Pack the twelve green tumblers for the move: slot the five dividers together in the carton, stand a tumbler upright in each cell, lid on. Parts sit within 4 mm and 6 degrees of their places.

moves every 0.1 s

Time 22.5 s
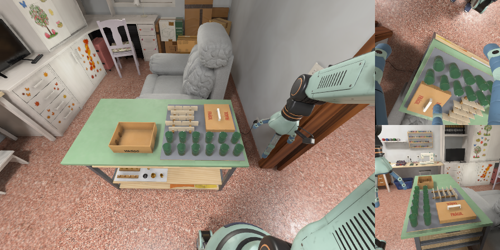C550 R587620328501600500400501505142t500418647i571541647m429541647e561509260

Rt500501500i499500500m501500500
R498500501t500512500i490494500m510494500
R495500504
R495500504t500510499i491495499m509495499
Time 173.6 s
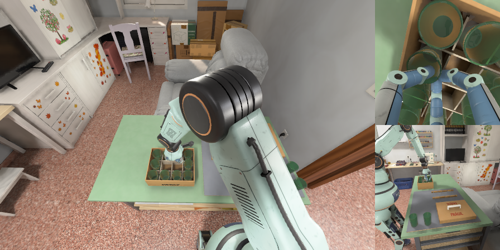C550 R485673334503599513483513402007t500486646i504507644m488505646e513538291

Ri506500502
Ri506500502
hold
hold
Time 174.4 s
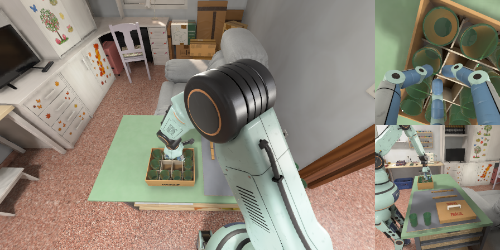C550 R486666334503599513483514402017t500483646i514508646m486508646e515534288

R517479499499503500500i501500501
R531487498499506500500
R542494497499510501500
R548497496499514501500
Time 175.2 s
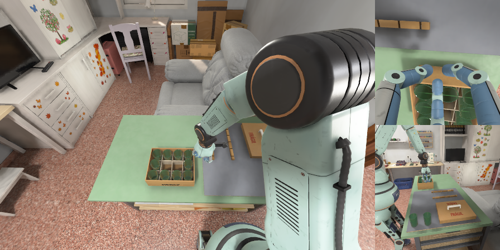C550 R524661331504599509451510413018t500483646i515508647m486508646e536523285

R553500496499513501500
R553500495499514501500
R554500495499514500500
R555500496499513500500
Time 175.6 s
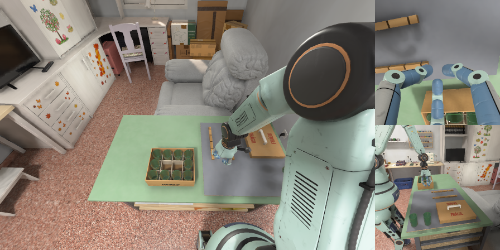C550 R545661329503600508436508424018t500483646i515508647m486508646e548521285

R554500496499513500500
R554500496499513500500
R554500495498513501500
R554500495498513501500
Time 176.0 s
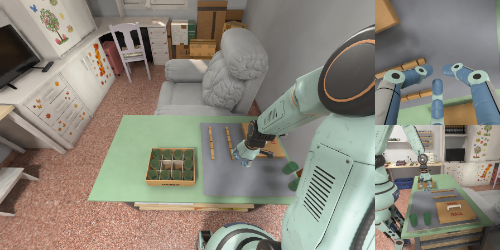C550 R571661326502600504420504440018t500483646i515508647m486508646e560521284

R555500496499514500500
R554500496499514500500
R553500496499513500500
R554500495499513500500
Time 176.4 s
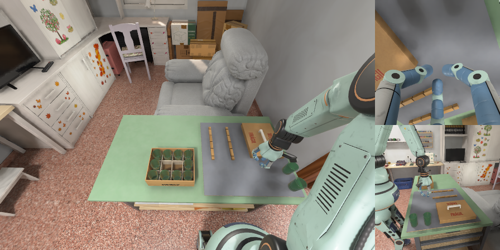C550 R592661324502600503411503455018t500483646i515508647m486508646e573523284

R554500495499514501500
R553500496499515501500
R544501497499516500500
R536501497498516500500
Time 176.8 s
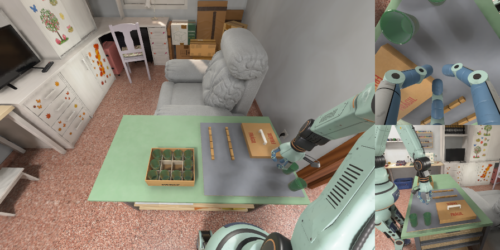C550 R616661322500600501402500479018t500483646i515508647m486508646e584526283

R536502497499511500500
R537504497500505500500
R528506497
R517507498
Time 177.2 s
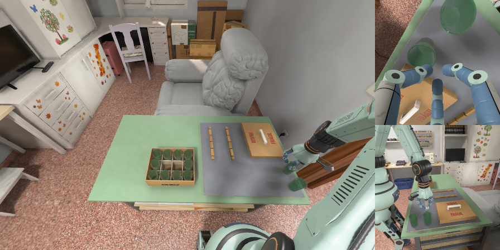C550 R629663321499600500401499487018t500483646i515508647m486508646e593531283

R507504500
hold
hold
hold
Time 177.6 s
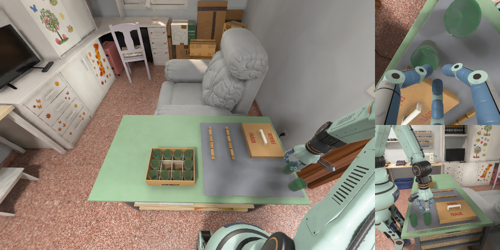C550 R631663321500600500401500487018t500483646i515508647m486508646e594532284

R500503500
R500507499
R501512499
R501516499t500505500i495497500m504498500
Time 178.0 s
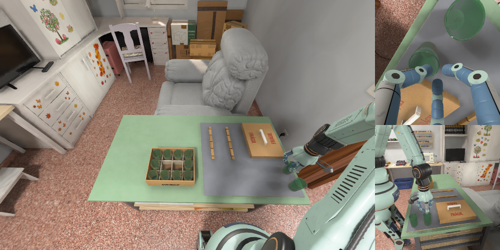C550 R631667321500600500401500487017t500483646i515508647m486508646e595533285

R501514500
R501509500t500505500i495497499m504498500
R501504500t500505500i495497499m504498500
Rt500505500i495497500m504498500
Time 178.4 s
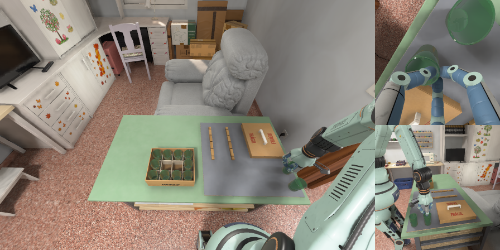C550 R631671321500600500401500487005t500490647i509505647m490506647e597536286

R500500500t500505500m504497500
Rt500504498i495497497m505496497
Rt500514492i483489487m517490488
Rt500522484i473484476m527484477
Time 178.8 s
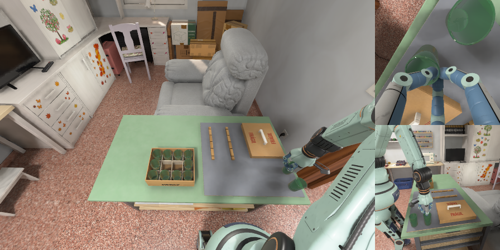C550 R631671321500600500401500487000t500492647i506504646m493505646e597536286

R500499500t500525482i471482473m528483475
R500493500i475482476m523482478
R500485500i476481476m522482479
R500472500t500523484
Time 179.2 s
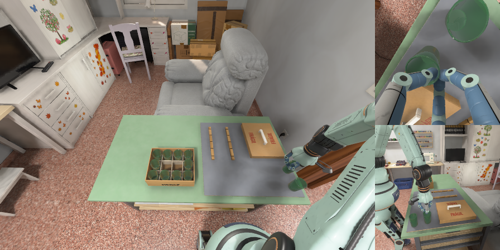C550 R631666320500600500401500487000t500493646i503505645m497505644e596534285

R498460500
R491456500i476480476m521482480
R481460501
R465473502500501500500
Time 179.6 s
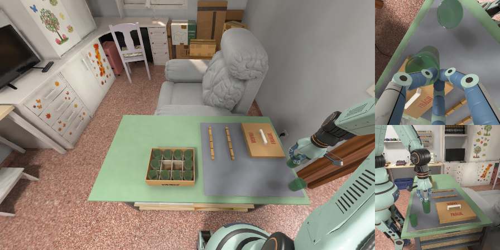C550 R625649321500600500401500487000t500492646i503505645m497505644e587524277

R451488501t500524483i477480476m520481480
R446497502499502499500
R445499502
R445500501500501500500
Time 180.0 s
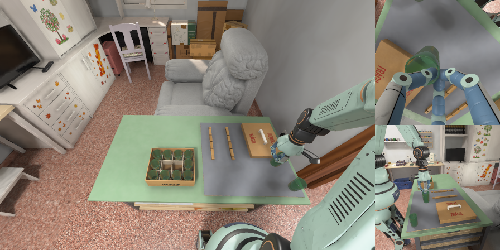C550 R605647321502600500401502489000t500492646i503504645m497505644e575518275

R445500501500501500500i477480476m519481481
R445500502500502500500
R445500502500502500500
R444499502500501500500i478479477m518481482
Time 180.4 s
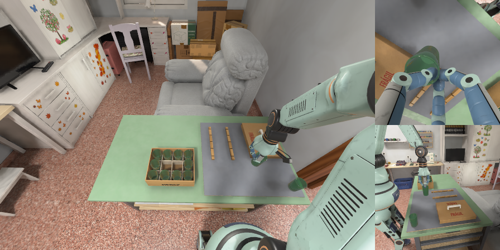C550 R581647322503600500400503491000t500492646i503504645m497504644e564515273

R445500502500501499500
R445500502500502500500
R445500502500502500500
R445500502
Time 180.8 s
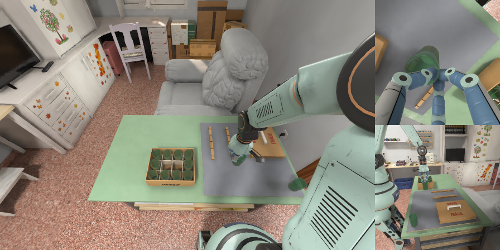C550 R554647323505600500400505494000t500492646i503504645m497504644e554514272

R444500502500501500500t500525482i479479477m517481483
R444500502500501500500
R446500502500502500500
R445500502
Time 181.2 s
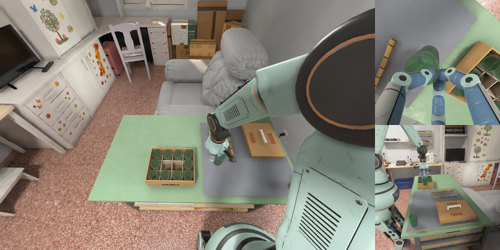C550 R530647324507600501400507496000t500492646i504504645m497504644e544515274

R444500502499501500500m516481484
R444500502499501500500
R445500502500502500500
R445500502500502500500t501526482i480479478m515481485
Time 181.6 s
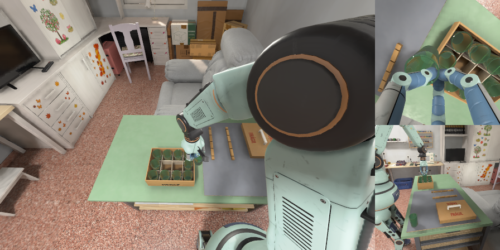C550 R505647324508600500400508498000t500492646i504504645m497504644e532519276

R446501502500502499500
R450503502
R456505502
R468506501t501526481i480478478m514481485
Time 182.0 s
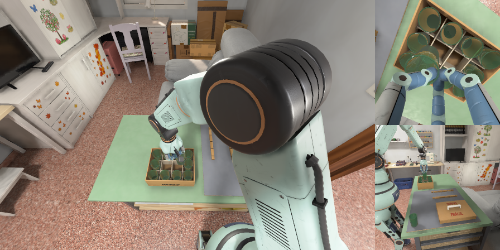C550 R486648325509600500400509500000t500492646i504504645m497504644e520524279

R483506501
R494504501m513481486
R498501500
R500500500
hold
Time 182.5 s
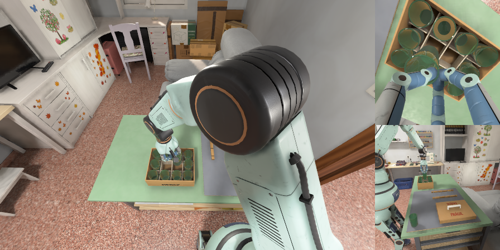C550 R481650325509600500400509500000t500491646i504503645m497504644e517526280

R500501500t501527481i481478479m512481487
R500505500
R499511500499501500500
R499521501
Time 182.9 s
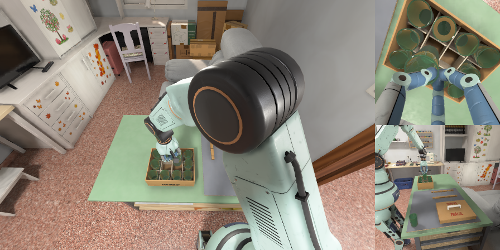C550 R481652325509600500400509500000t500491646i504503645m497504644e516528281

R499529501499500501500i482478479m511481488
R500533500
R501532500500500500500
R500526500
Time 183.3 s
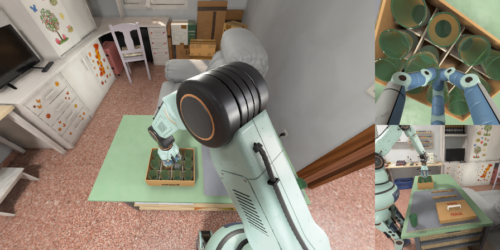C550 R481665325508600498400508500000t500491646i504503645m496503644e512535287

R500518500
R500512500t501527480i482477479m510480488
R501508500t501522486i484484485m510488492
R500504500t500508496i495494496m503495498
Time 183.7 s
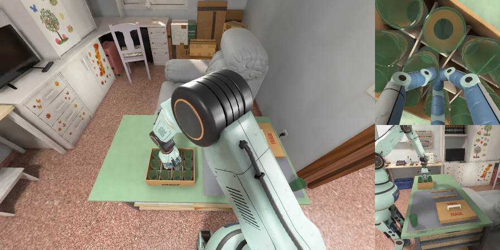C550 R481672326508600498400508500000t500491646i504503645m496503644e510539290

Rt500499500i501501500m499501500
Rt500497500i503501500m497501500
Rt500497500i503501500m497501500
hold
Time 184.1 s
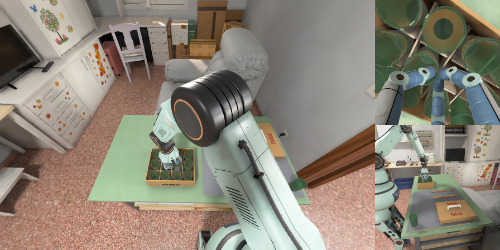C550 R481673326508600498400508500003t500488646i506505645m494505644e510539290

Rm499501500
Ri502501500m499501500
Rt500499500i503502501m497501501
Ri504502501m496501501
Rm496501501
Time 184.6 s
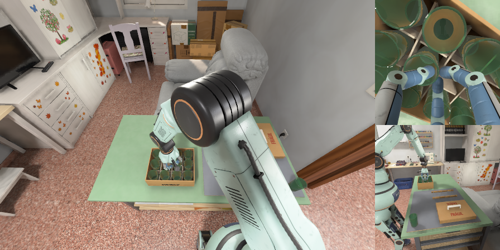C550 R481673326508600498400508500009t500486646i510507646m490506645e510539290

Rt500499500m497501501
hold
R500499500t500497500i503501500m497502501
R500493500
R501486500
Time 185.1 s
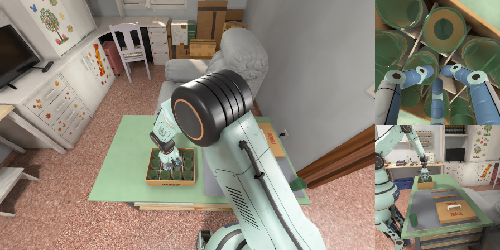C550 R481672325508600498400508500014t500484646i513508646m487508646e510539290

R503479500
R507475499
R517479498500503500500
R529488496500507500500
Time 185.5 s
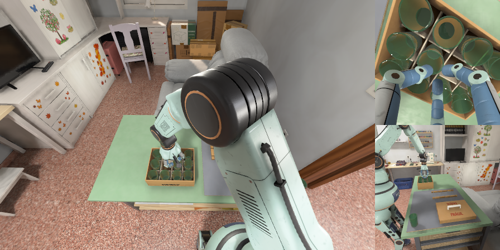C550 R485662325508600499400508502017t500483646i514508646m486508647e515532286

R539494495500512500500
R545497495501516500500
R551499494501517500500
R553500494500516500500
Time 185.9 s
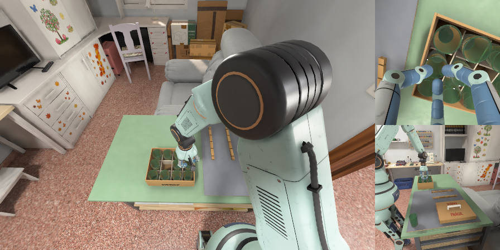C550 R501661323507600498402507520017t500483646i514508646m486508647e526526284

R554500494500516500500
R554500494501516500500
R554500494501516500500
R555500494501515500500
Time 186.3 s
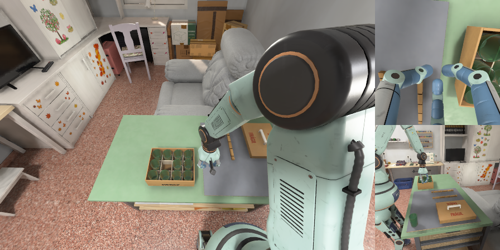C550 R528661320505600497412505546017t500483646i514508646m486508647e539521283

R554500494501515499500
R555500493500516499500
R555500494500516500500
R555500494501516500500
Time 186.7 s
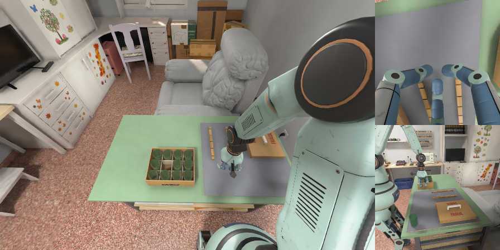C550 R549661317503600497423504563017t500483646i514508646m486508647e552519282

R555500494501516499500
R554500493500516499500
R553500494500516500500
R555500494501516500500
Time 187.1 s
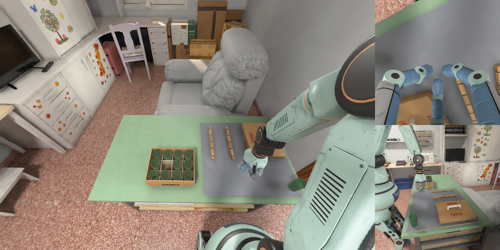C550 R576661314502600498443503582017t500483646i514508646m486509647e565519281

R555500494501515499500
R555500494500515499500
R555500494500516500500
R555500494501516500500
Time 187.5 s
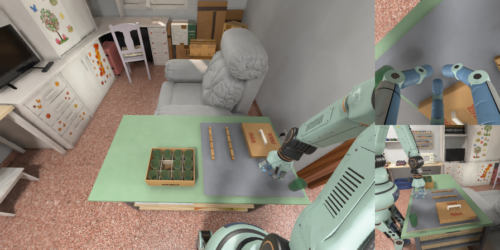C550 R600661311501600498464502593017t500483646i514508646m486509647e578521279

R553501494501516500500
R550501495501517499500
R539501496500518499500
R531500497500517500500
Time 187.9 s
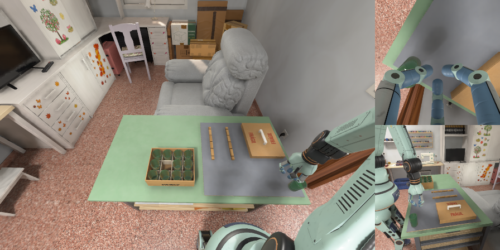C550 R621661308500600499490501599017t500483646i514508646m486509647e588524277

R532502497501511500500
R536504496
R529505496500501499500
R517505498
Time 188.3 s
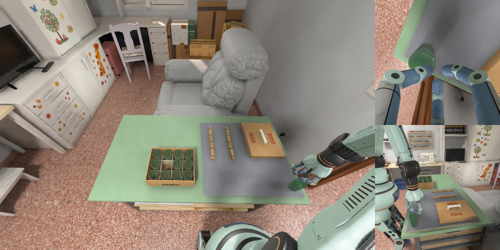C550 R634662307500600500500500600017t500483646i514508646m486509647e596528276

R507504499
R502502500500500500500
hold
R500500500
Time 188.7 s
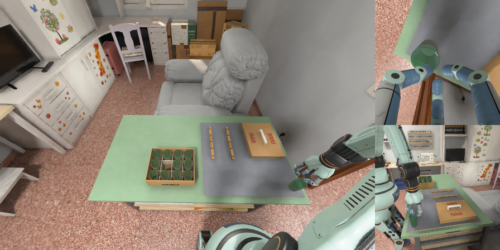C550 R636663307500600500500500600017t500483646i514508646m486509647e598529277

hold
R500503500
R499507500
R499512499
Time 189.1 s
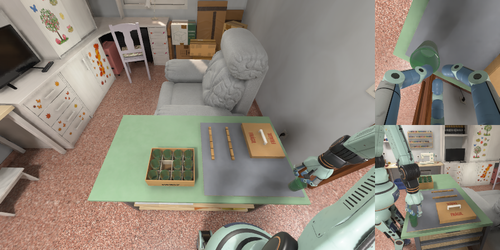C550 R636665307500600500500500600017t500483646i514508646m486509647e599530277

R499516499t500504500i497498500m504497500
R499514499
R500509499t500504500i496498500m504497500
Rt500504500i496498500m505497499
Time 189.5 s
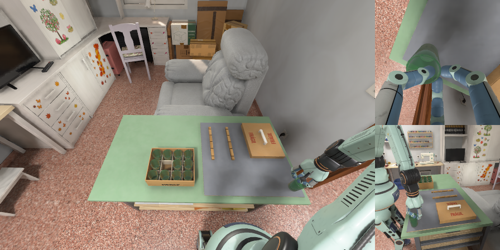C550 R636671306500600500500500600009t500488646i511507646m490506647e601533279

Rt500504500i496498500m505498500
Rt500504500i496497500m505498500
Rt500499500i498499500m500500499
Rt500504497i494496496m506496495
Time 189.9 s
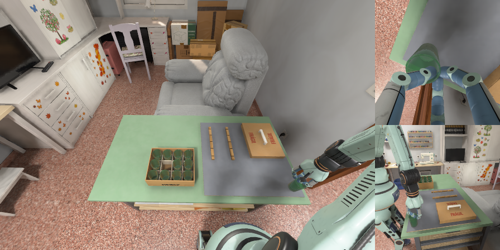C550 R636671306500600500500500600004t500489647i508505647m492505647e601533279

Rt500510494i488493491m512492491
R500499500t500514492i485490489m516490489
R500494500i486491491
R500486500i487492491
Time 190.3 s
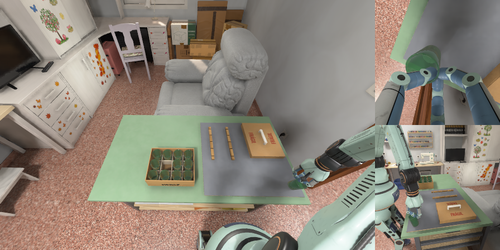C550 R636670306500600500500500600000t500491645i506504645m494504645e601533279

R500473500
R499461501i486492490m513491491
R492456501
R483460502500501500500
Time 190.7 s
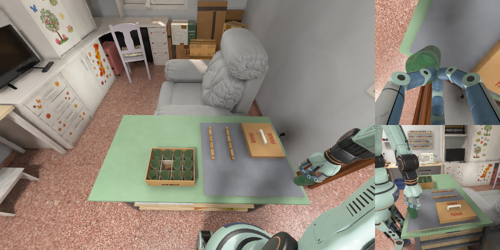C550 R634652306500600500500500600000t500491645i506504645m494504645e593524273

R474473503499507501500
R466487504498513501500
R457496506498515502500
R451499507499515502500
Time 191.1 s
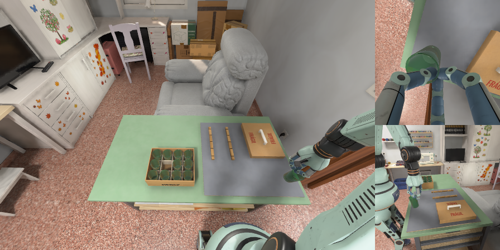C550 R617647308499600499519502598000t500491645i506504645m494504645e582518270

R447500507499515502500
R447500506499515502500
R447500506499516502500
R446499507499516502500
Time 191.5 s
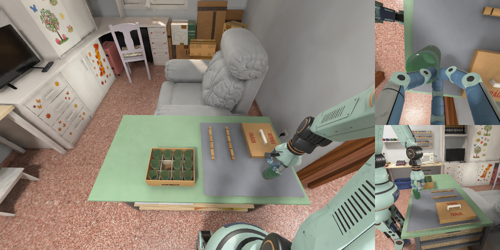C550 R594647311497600498541503591000t500491645i506504645m494504645e571514269

R446500507499515502500
R446500507499515502500
R447500507499515502500t500513493m512490491
R447500507499515502500
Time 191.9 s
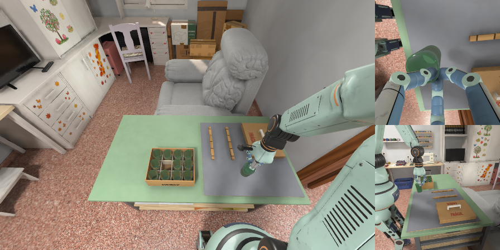C550 R570647314495600497561505579000t500491645i506504645m494503645e562513269

R447500507499515502500
R446499507499516502500
R447499507499516502500
R446500507499516503500
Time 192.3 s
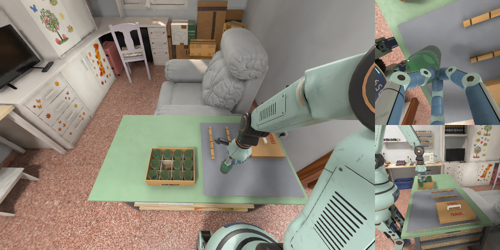C550 R547647317493600497578507563000t500491646i506504645m494503645e554513270

R446500507499515503500
R446500507499515502500
R446500507499515502500
R445500507499516502500
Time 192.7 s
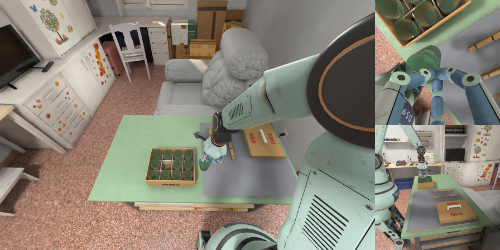C550 R523647320491600498590509543000t500491646i506504645m494503645e545514272

R447500507499516502500
R447500507499515503500
R449500507499516503500
R453500507498517502500
